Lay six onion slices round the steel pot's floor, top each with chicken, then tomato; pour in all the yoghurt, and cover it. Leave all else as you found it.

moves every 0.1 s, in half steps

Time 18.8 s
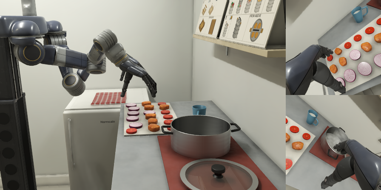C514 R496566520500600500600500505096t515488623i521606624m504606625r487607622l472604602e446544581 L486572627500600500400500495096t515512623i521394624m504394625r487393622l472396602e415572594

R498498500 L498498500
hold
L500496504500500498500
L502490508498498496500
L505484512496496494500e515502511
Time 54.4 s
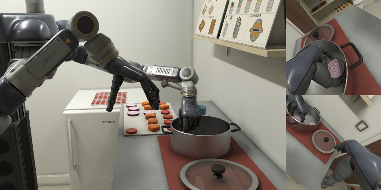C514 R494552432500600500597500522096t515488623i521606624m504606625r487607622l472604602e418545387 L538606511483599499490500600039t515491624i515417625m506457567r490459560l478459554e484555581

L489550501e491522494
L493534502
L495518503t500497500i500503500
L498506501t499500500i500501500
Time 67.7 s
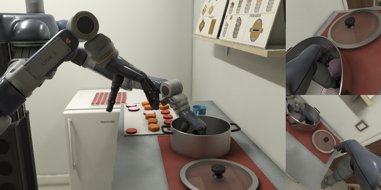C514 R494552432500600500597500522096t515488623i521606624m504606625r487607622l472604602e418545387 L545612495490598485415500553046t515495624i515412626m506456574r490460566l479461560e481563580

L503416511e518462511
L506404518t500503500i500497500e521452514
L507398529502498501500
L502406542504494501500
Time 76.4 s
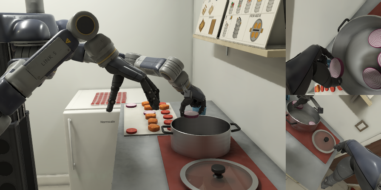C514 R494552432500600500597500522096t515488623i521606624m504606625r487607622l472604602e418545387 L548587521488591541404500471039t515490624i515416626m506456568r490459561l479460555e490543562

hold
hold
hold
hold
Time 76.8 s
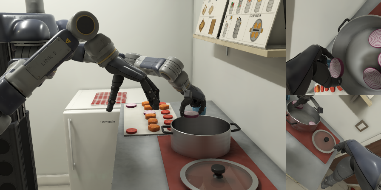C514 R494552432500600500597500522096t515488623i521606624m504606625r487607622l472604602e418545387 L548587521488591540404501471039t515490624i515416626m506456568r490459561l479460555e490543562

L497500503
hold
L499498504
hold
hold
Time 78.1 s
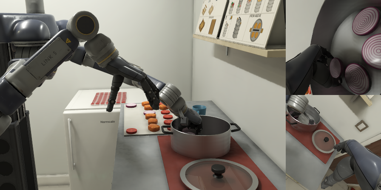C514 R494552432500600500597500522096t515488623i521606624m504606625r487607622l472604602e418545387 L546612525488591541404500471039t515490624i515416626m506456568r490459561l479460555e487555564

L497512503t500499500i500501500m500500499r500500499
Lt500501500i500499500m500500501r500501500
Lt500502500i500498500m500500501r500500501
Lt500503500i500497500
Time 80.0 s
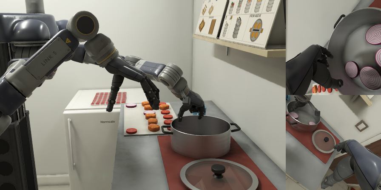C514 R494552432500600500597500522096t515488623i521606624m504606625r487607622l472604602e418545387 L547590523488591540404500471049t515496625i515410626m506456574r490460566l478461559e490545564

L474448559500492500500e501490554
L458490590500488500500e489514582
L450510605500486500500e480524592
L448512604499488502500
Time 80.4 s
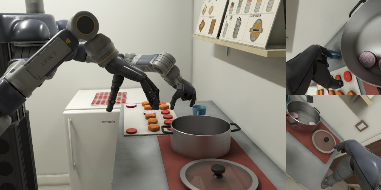C514 R494552432500600500597500522096t515488623i521606624m504606625r487607622l472604602e418545387 L541584536486591539406501465050t515497625i515409626m506456574r490460566l478461559e488546580

L449512602501488502500
L449514600502486501500
L447516600500484500500e452522581
L447516602499484502500e448514582
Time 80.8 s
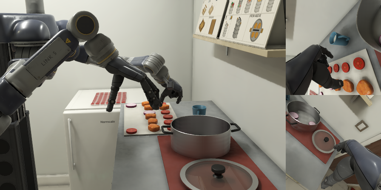C514 R494552432500600500597500522096t515488623i521606624m504606625r487607622l472604602e418545387 L528587561481591537411500455050t515497625i515409626m506456574r490460566l478461559e479552599

L447516602501486502500e443510578
L447516600502486501500e436512572
L447516600500486500500e426514570
L449516600500484500500e421512564
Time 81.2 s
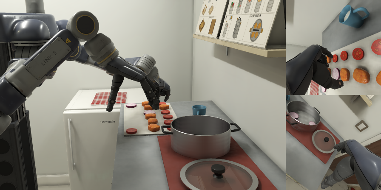C514 R494552432500600500597500522096t515488623i521606624m504606625r487607622l472604602e418545387 L517591583477591535416500445050t515497625i515409626m506456574r490460566l478461559e464555615

L448516598500484500500e419508558
L448516598500486500500e414506552
L447516600502486501500e409504547
L447514600502486501500e408500538
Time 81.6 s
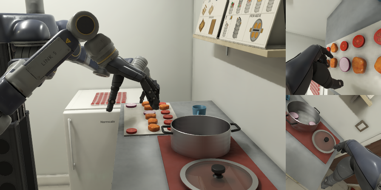C514 R494552432500600500597500522096t515488623i521606624m504606625r487607622l472604602e418545387 L505595604473591533423500436050t515497625i515409626m506456574r490460566l478461559e444556627

L447514600499486502500e407498532
L448516598500484500500e407496525
L448516598500484500500e411494518
L450514599500486500500e415492511
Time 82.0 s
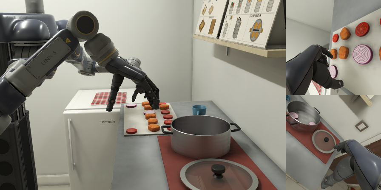C514 R494552432500600500597500522096t515488623i521606624m504606625r487607622l472604602e418545387 L494598625469591529431500428050t515497625i515409626m506456574r490460566l478461559e424556632

L448516598500486500500e418492506
L449514594502486501500e427490502
L459512578502488501500
L471508555501492498500
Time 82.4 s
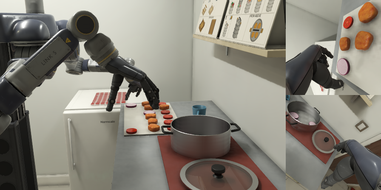C514 R494552432500600500597500522096t515488623i521606624m504606625r487607622l472604602e418545387 L483602645466590526438500421050t515497625i515409626m506456574r490460566l478461559e408554633

L485504527
L494500507
hold
L498498499
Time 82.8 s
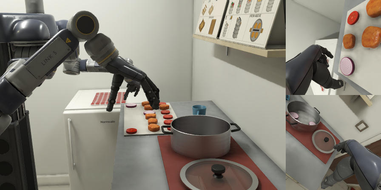C514 R494552432500600500597500522096t515488623i521606624m504606625r487607622l472604602e418545387 L481602649467591526439500420050t515497625i515409626m506456574r490460566l478461559e405554632

L498502499
L501518502
L505534503t500497500i500503500
L503542503t500496500
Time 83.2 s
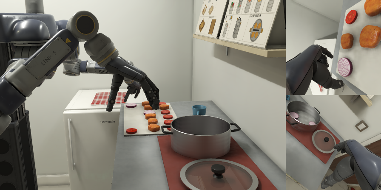C514 R494552432500600500597500522096t515488623i521606624m504606625r487607622l472604602e418545387 L482606649466591525439500420049t515497625i515410626m506456574r490460566l478461559e406556632

L501542502i500503500e505512495
L500532500t500496500i500503500
L498522499500500500500t500496500i500504500
hold
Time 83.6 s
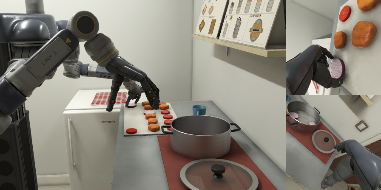C514 R494552432500600500597500522096t515488623i521606624m504606625r487607622l472604602e418545387 L482614649466591525440500420042t514492624i515414626m506456574r490460566l478461559e406558631

L498502499t500496500i500504500
Lt501501500i501500500
Lt501496500i501504500m500500499r500500499l501500499
Lm500500497r500500497l501500497
Lt500495500i500505500
Lm500500497r500500497
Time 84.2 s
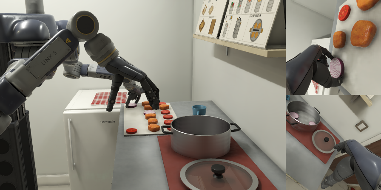C514 R494552432500600500597500522096t515488623i521606624m504606625r487607622l472604602e418545387 L482614649466591525440500420039t515490624i515416626m506456571r490460563l479461557e406558630

Lt500495500i500505500m500500497r500499497l500499498
Lm500500497
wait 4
L499500498
hold
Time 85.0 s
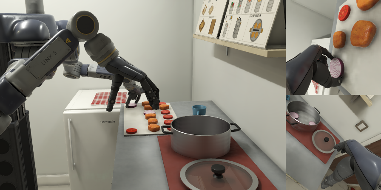C514 R494552432500600500597500522096t515488623i521606624m504606625r487607622l472604602e418545387 L482614649466591525440500420039t515490625i515416626m506456568r490459561l479460555e406558630

hold
hold
L498492499
L498480499
L499458496500502500500
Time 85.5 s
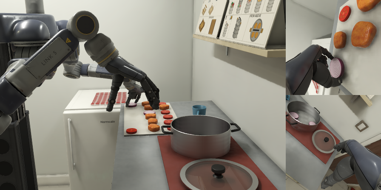C514 R494552432500600500597500522096t515488623i521606624m504606625r487607622l472604602e418545387 L483612649466591525440500420039t515490625i515416626m506456568r490459561l479460555e406558631

L506440483500506500500
L520444454500516500500e519476513
L534460424500528500500e532482510
L542474410500534500500e542492507
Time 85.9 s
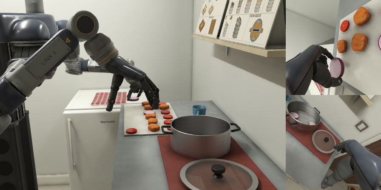C514 R494552433500600500597500522096t515488623i521606624m504606625r487607622l472604602e418545387 L487601640470591529430500428039t515490625i515416626m506456568r490459561l479460555e410554633

L544480404500536500500e551498503
L544482402500538500500e555498502
L544484402500538500500e563498498
L544484404500538500500e565496496
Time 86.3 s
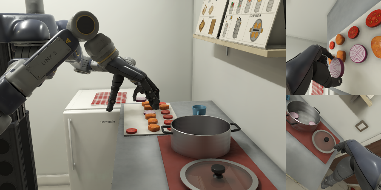C514 R494552432500600500597500522096t515488623i521606624m504606625r487607622l472604602e418545387 L498598619479590537413500451039t515490625i515416626m506456568r490459561l479460555e422553634

L544482404500538500500e568496493
L545482404498536499500e571496488
L545482404498536499500e572494484
L543484406500536500500e573494480
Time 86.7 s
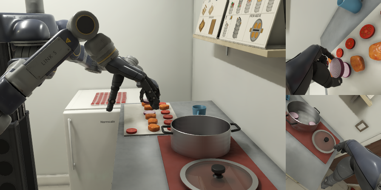C514 R494552432500600500597500522096t515488623i521606624m504606625r487607622l472604602e418545387 L509594598490590541403500477039t515490625i515416626m506456568r490459561l479460555e437552631

L543484406500538500500e572492477
L543482406498538499500e569490472
L543482406498538499500e566490468
L545482406498536499500e565490465
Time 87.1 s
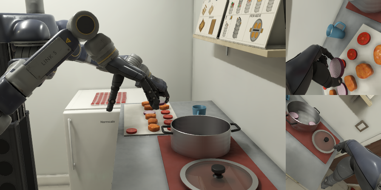C514 R494552432500600500597500522096t515488623i521606624m504606625r487607622l472604602e418545387 L518591580500590543400499501039t515490625i515416626m506456568r490459561l479460555e453550625

L545482406498536499500e563486463
L543482406501538498500e560484462
L544484410501538498500e554486460
L542488416498538499500e544488464
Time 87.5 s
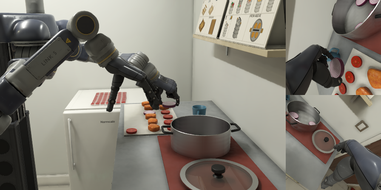C514 R494552432500600500597500522096t515488623i521606624m504606625r487607622l472604602e418545387 L530587557513590541405499533039t515490625i515416626m506456568r490459561l479460555e467547617

L542490424498538499500e538486466
L542494434498538499500
L542498443499536498500
L540500448499536498500
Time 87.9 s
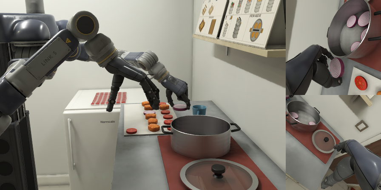C514 R494552432500600500597500522096t515488623i521606624m504606625r487607622l472604602e418545387 L541586541524591535418499558039t515490625i515416626m506456568r490459561l479460555e474544610

L542500451498538499500
L542500451498538499500
L542502451498538499500e522490473
L542502451499538498500e525486467
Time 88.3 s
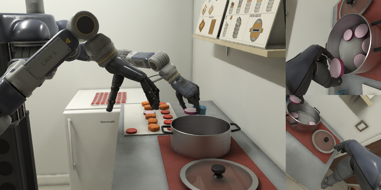C514 R494552432500600500597500522096t515488623i521606624m504606625r487607622l472604602e418545387 L551586529532591526438499578039t515490625i515416626m506456568r490459561l479460555e479543604

L542500451501536498500
L540500450500536500500
L542500451498538499500
L542500451498538499500
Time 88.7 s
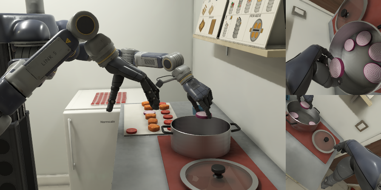C514 R494552432500600500597500522096t515488623i521606624m504606625r487607622l472604602e418545387 L559587519538591518459499591039t515490625i515416626m506456568r490459561l479460555e484541595

L539502452501536498500
L530502462501530498500
L521500474498522499500
L509498488498512499500
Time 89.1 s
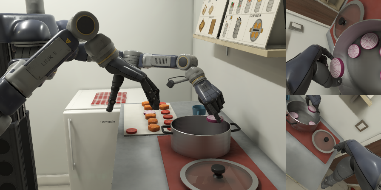C514 R494552432500600500597500522096t515488623i521606624m504606625r487607622l472604602e418545387 L568587508541591507483500599039t515490625i515416626m506456568r490459561l479460555e488542583

hold
hold
hold
hold
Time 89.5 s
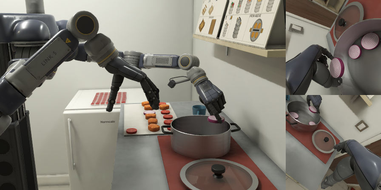C514 R494552432500600500597500522096t515488623i521606624m504606625r487607622l472604602e418545387 L569587508541591506485500599039t515490625i515416626m506456568r490459561l479460555e488543582

hold
L497498503
hold
hold
hold
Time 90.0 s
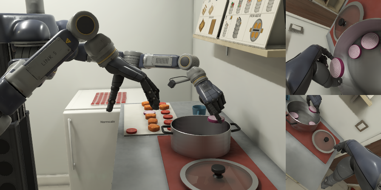C514 R494552432500600500597500522096t515488623i521606624m504606625r487607622l472604602e418545387 L569587508541591506485500599039t515490625i515416626m506456568r490459561l479460555e488543582

L501522502
L506548502
L510572503501500498500e495530480
L512584503e494532474
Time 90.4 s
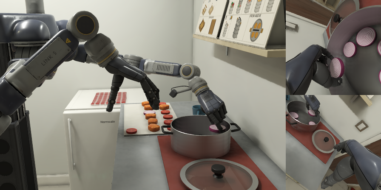C514 R494552432500600500597500522096t515488623i521606624m504606625r487607622l472604602e418545387 L571599508542591507485500599039t515490625i515416626m506456568r490459561l479460555e488547580

L510578503
L506560502
L501540502
L499526502t501497500i500503500r500499499l500500499
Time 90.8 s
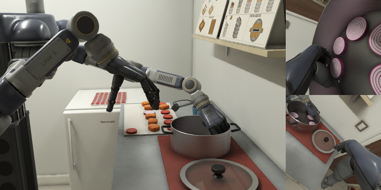C514 R494552432500600500597500522096t515488623i521606624m504606625r487607622l472604602e418545387 L572611508542591507485500599039t515490625i515416626m506456568r490459561l479460555e486553574

L499512502t500499500i500501500r500500499l500500499
Lt500501500i500499500r500501500l500500501
Lt500502500i500498500r500501501l500500501
Lt500503500i500497500r500500501
hold
Lt500502500i500498500m500500502r500500501l500500501
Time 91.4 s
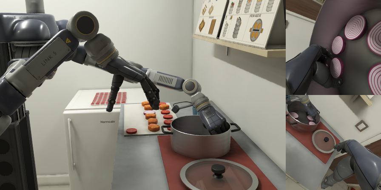C514 R494552432500600500597500522096t515488623i521606624m504606625r487607622l472604602e418545387 L573613508542591507485500599043t515493625i515413626m506456568r491459561l478460555e486554573

Lm500500504r500500502l501501502
Lt500501500i500499500m500500505l501501503
Lt500501500r500500502
Lm500500502r499500502l500500502
Lm500500501r499500502
